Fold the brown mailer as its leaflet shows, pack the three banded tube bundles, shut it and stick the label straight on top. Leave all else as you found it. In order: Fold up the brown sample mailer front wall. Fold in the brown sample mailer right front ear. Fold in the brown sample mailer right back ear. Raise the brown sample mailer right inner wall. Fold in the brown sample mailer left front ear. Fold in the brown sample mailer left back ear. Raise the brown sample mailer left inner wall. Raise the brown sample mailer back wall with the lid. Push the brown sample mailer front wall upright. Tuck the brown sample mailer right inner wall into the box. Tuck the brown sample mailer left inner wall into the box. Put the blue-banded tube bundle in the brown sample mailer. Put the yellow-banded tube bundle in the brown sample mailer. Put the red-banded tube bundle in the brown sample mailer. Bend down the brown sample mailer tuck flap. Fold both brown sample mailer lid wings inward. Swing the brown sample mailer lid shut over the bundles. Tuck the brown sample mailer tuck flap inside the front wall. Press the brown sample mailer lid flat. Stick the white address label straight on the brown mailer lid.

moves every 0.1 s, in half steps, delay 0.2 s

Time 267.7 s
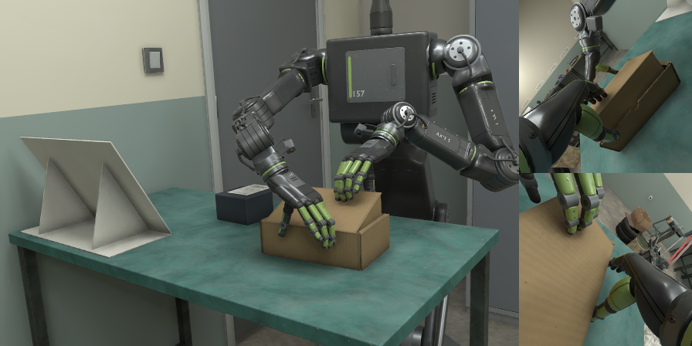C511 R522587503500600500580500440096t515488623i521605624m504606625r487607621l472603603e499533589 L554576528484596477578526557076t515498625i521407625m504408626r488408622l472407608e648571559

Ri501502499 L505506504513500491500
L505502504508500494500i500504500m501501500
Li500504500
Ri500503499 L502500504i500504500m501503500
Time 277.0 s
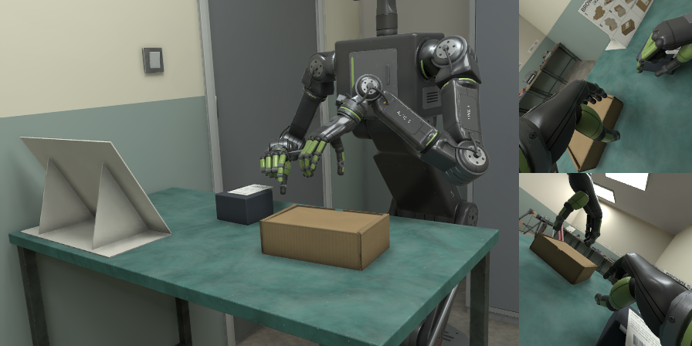C511 R515578588491569428486428432021t515522625i515571625m506543574r490540566l479539560e534572713 L540566560494600496595507530075t515498625i521409626m504408625r488408622l472407607e625565555

R501508571487532507500
R493510568486532509500
R487510568487532510500
R482512565489532509500
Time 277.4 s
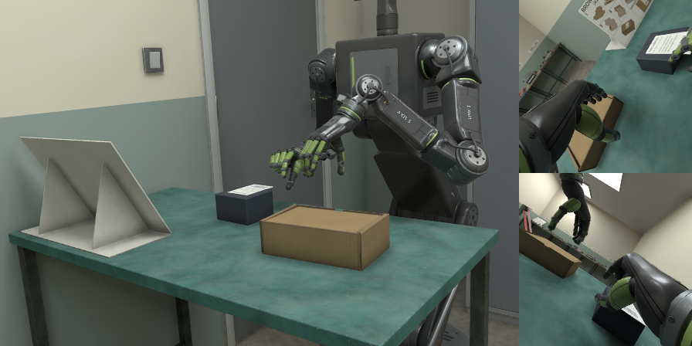C511 R518579603473562426476421443021t515522625i515572625m506543574r490540566l479539560e565571723 L540566560494600496595507530075t515498625i521409626m504408625r488408622l472407607e624565555

R476512563489532509500
R475510546492526509500
R476508525494518506500
R476506502
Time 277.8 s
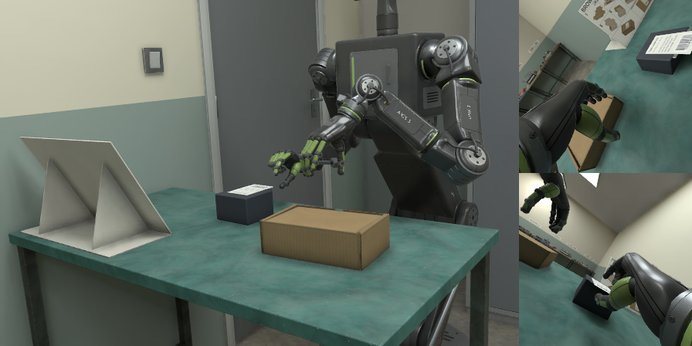C511 R513581620449551431469414460021t515522625i515572625m506543574r490540566l479539560e584565725 L540566560494600496595507530075t515498625i521409626m504408625r488408622l472407607e624565555

R478506485499502501500
R487502485
R496500493
hold
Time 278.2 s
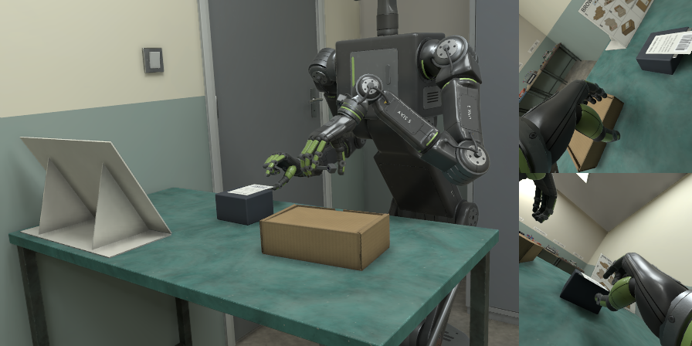C511 R507583622442547434469412465021t515522625i515572625m506543574r490540566l479539560e586567722 L540566560494600496595507530075t515498625i521409626m504408625r488408622l472407607e624565555

hold
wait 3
R499500499
hold
hold
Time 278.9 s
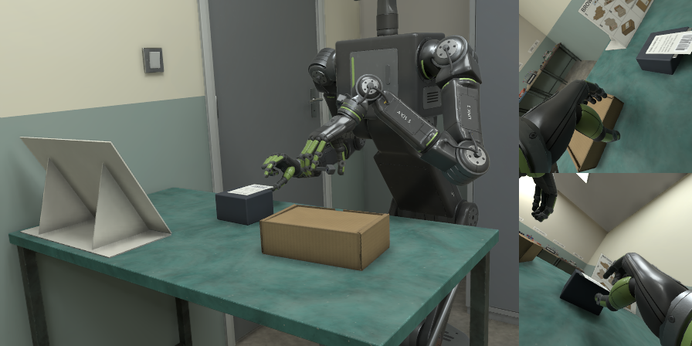C511 R507583621442547434469412465021t515522625i515572625m506543574r490540566l479539560e585568721 L540566560494600496595507530075t515498625i521409626m504408625r488408622l472407607e624565555

hold
R496498496t500506500i500496501
R490500490
R487502485t500506500i500495500
R486502483t500505500i500493500
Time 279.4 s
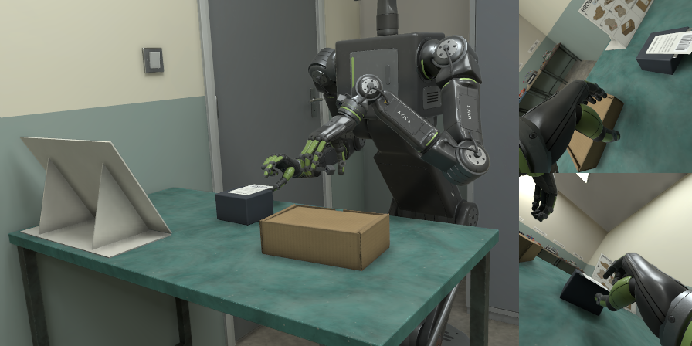C511 R506583620442547434469412465019t515523625i515571625m506543574r490540566l479539560e585568720 L540566560494600496595507530075t515498625i521409626m504408625r488408622l472407607e624565555

R484500482t500505500i500493500
R483500483t500504500i500494500
R484502485t500505500i501493500
R484502485t500505500i501493500
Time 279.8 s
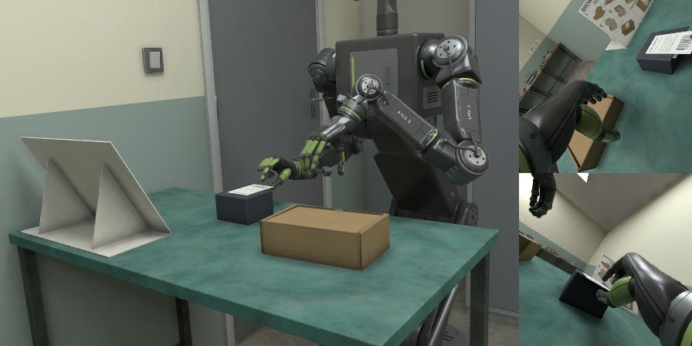C511 R503583617442547434469412465008t515530625i515564626m506543574r490540566l479539560e582571717 L540566560494600496595507530075t515498625i521409626m504408625r488408622l472407607e624565555

R490500487t500505500i501493500
R494498492t500505500i501493499
R497500497t500505500
Rt500501499i500497499
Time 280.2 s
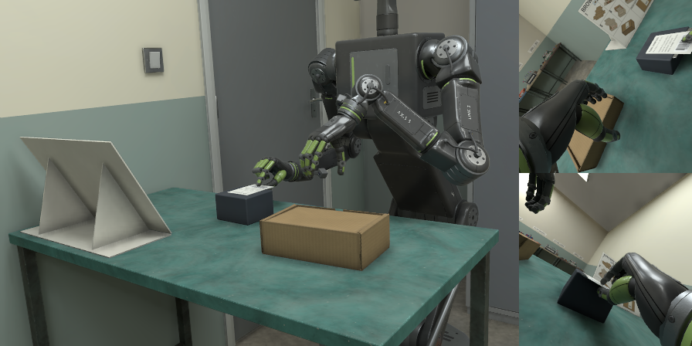C511 R500584614442547434469412465000t515536625i516556626m506543574r490540566l479539560e579573714 L540566560494600496595507530075t515498625i521409626m504408625r488408622l472407607e624565555

Rt500505498i500493498m500500499r500500499l500500499
Rt501509497i502488496m500500497r500500497l500500497
Rt501511496i503486495l501500497
Rm500500497r500500497
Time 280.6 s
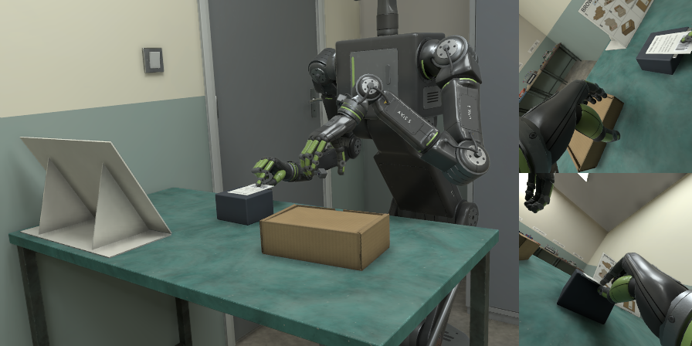C511 R499584613442547433469412465000t515538624i516554626m506543574r490540566l479539560e579574713 L540566560494600496595507530075t515498625i521409626m504408625r488408622l472407607e624565555

Rm500500497r500500497l501501497
Rt500509497m500500497
R501500499m500500497r500500497l500500498
R498494496i500487495m500500497r500500497l500500498
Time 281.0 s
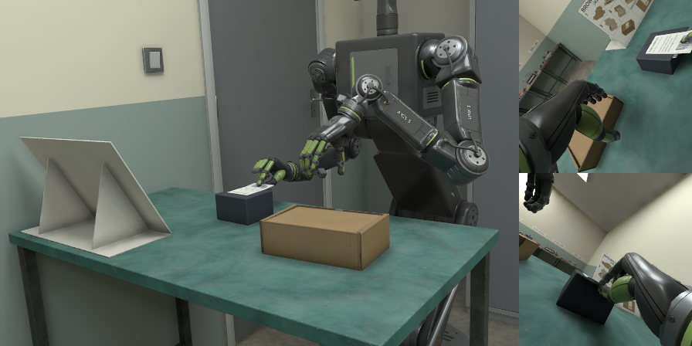C511 R499583613442546433469411465000t516540624i518553626m506543570r490540562l479539556e579574713 L540566560494600496595507530075t515498625i521409626m504408625r488408622l472407607e624565555

R497484494m500500497l500500498
R494474492m500500497r500501497l500501498
R490464490
R487450488t502512496i502492497m500501498l500501499
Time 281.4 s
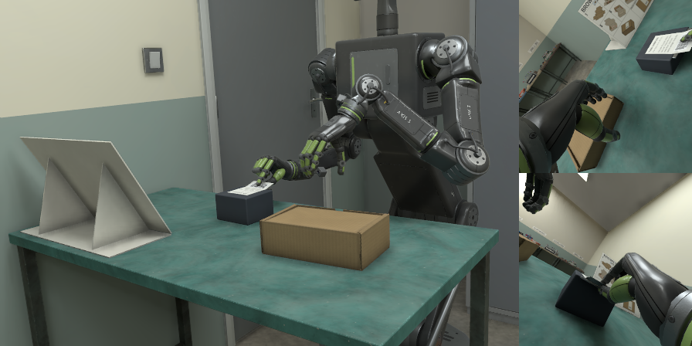C511 R499582613442547434469412465000t515540624i517551625m506543566r491540559l479540553e579574713 L540566560494600496595507530075t515498625i521409626m504408625r488408622l472407607e624565555

R486442483t502516495i501496498r499501499l500501499
R488444483t503516495m500501498
R488442486t502514495r499501499l500501499
R490450490i501492497r500501499
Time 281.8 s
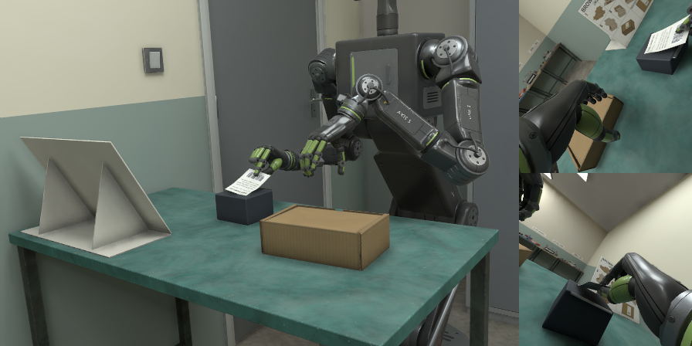C511 R497573610442547434469412465000t515538624i518548625m506544564r490541557l479541552e579575709 L540566560494600496595507530075t515498625i521409626m504408625r488408622l472407607e624565555

R493458493t503512496i501491497
R496476496
hold
hold
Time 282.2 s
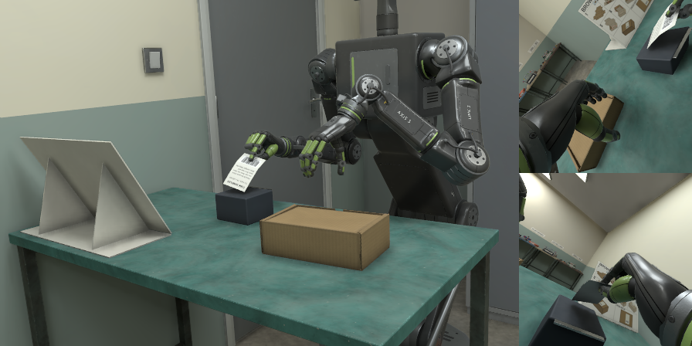C511 R494562608442547434468412465000t515540624i517550625m506545562r490542556l478542551e577577704 L540566560494600496595507530075t515498625i521409626m504408625r488408622l472407607e624565555

hold
hold
hold
hold
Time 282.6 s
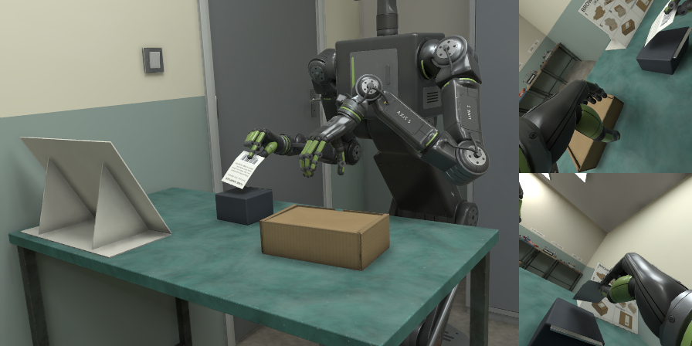C511 R494562607442547434469412465000t514539624i517550625m506545562r490542556l478542551e577578703 L540566560494600496595507530075t515498625i521409626m504408625r488408622l472407607e624565555

Re489500512
hold
Re483498514
hold
